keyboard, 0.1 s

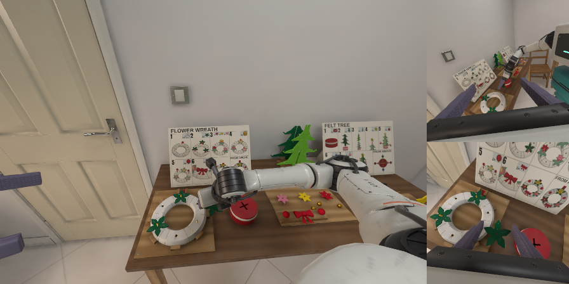R -6 483 382, -18 86 48, 93 0 36, 81. L -294 201 150, 76 28 58, 60 3 -80, 128. Base. Head -36 30. Camera 1365, 0 50 87, 100 0 0

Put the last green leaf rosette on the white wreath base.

R> a17 f4 s7 q2 x3
